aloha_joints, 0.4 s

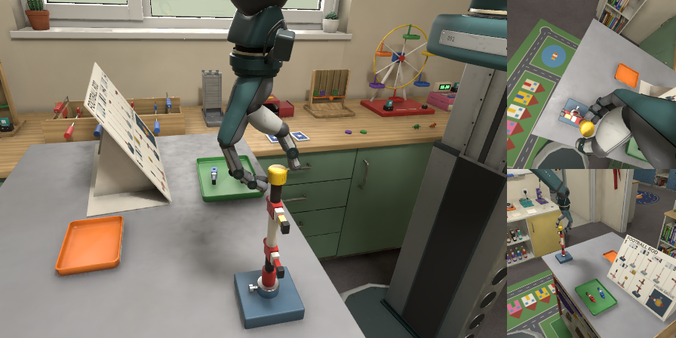R joints -7 54 83 43 35, 598 94 1055, -53 29 -80, 70 -38 -61, 37, tips 15 20 124, 24 73 125, 6 73 126. Torso joints 866. Base. Camera 809 459 1282, -39 -79 -47, -91 42 4
[-0.115, 0.939, 1.451, 0.758, 0.617, 0.39, 0.015, 0.020, 0.124, 0.024, 0.073, 0.125, 0.006, 0.073, 0.126, 0.866, 0.000, 0.000, 0.000]

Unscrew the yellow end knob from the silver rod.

[-0.109, 0.859, 1.616, 0.668, 1.504, 0.40, 0.015, 0.020, 0.124, 0.024, 0.073, 0.125, 0.006, 0.074, 0.125, 0.866, 0.000, 0.000, 0.000]
